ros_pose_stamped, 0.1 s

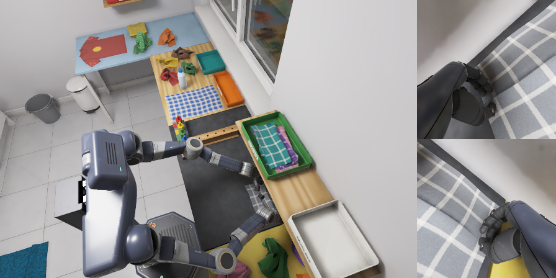R 702 -177 14, 2 0 -100, 100 -1 1, 6, tips 16 40 121, 23 62 124, 6 61 123, -10 40 58, -21 41 52. L 710 32 14, 2 0 -100, -100 9 -2, 18, tips 16 -33 123, 23 -65 125, 6 -66 124, -10 -40 64, -22 -39 58. Base. Camera 294 -445 1338, 13 55 -82, 95 -30 -6
right_pose: {position: {x: 0.7021, y: -0.1768, z: 0.0136}, orientation: {x: 0.712, y: 0.703, z: 0.007, w: 0.004}}
right_gripper: {position: 0.0061}
right_thumb: {thumb_x: 0.0161, thumb_y: 0.0401, thumb_z: 0.1207}
right_index: {index_x: 0.0227, index_y: 0.0615, index_z: 0.1236}
right_middle: {middle_x: 0.0060, middle_y: 0.0610, middle_z: 0.1229}
right_ring: {ring_x: -0.0095, ring_y: 0.0405, ring_z: 0.0577}
right_little: {little_x: -0.0214, little_y: 0.0409, little_z: 0.0522}
left_pose: {position: {x: 0.7104, y: 0.0315, z: 0.0144}, orientation: {x: -0.676, y: 0.737, z: -0.006, w: 0.006}}
left_gripper: {position: 0.0184}
left_thumb: {thumb_x: 0.0156, thumb_y: -0.0326, thumb_z: 0.1227}
left_index: {index_x: 0.0234, index_y: -0.0655, index_z: 0.1246}
left_middle: {middle_x: 0.0060, middle_y: -0.0665, middle_z: 0.1237}
left_ring: {ring_x: -0.0098, ring_y: -0.0405, ring_z: 0.0643}
left_little: {little_x: -0.0215, little_y: -0.0394, little_z: 0.0581}
base: {forward: 0.0000, left: 0.0000, turn_left: 0.000}

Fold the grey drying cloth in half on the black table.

right_pose: {position: {x: 0.7025, y: -0.1768, z: 0.0132}, orientation: {x: 0.712, y: 0.703, z: 0.007, w: 0.004}}
right_gripper: {position: 0.0121}
right_thumb: {thumb_x: 0.0151, thumb_y: 0.0342, thumb_z: 0.1232}
right_index: {index_x: 0.0226, index_y: 0.0621, index_z: 0.1241}
right_middle: {middle_x: 0.0061, middle_y: 0.0617, middle_z: 0.1246}
right_ring: {ring_x: -0.0100, ring_y: 0.0418, ring_z: 0.0569}
right_little: {little_x: -0.0212, little_y: 0.0414, little_z: 0.0515}
left_pose: {position: {x: 0.7115, y: 0.0319, z: 0.0128}, orientation: {x: -0.675, y: 0.738, z: -0.007, w: 0.007}}
left_gripper: {position: 0.0263}
left_thumb: {thumb_x: 0.0147, thumb_y: -0.0241, thumb_z: 0.1246}
left_index: {index_x: 0.0236, index_y: -0.0690, index_z: 0.1257}
left_middle: {middle_x: 0.0061, middle_y: -0.0688, middle_z: 0.1252}
left_ring: {ring_x: -0.0098, ring_y: -0.0404, ring_z: 0.0658}
left_little: {little_x: -0.0210, little_y: -0.0394, little_z: 0.0595}
base: {forward: 0.0000, left: 0.0002, turn_left: 0.000}
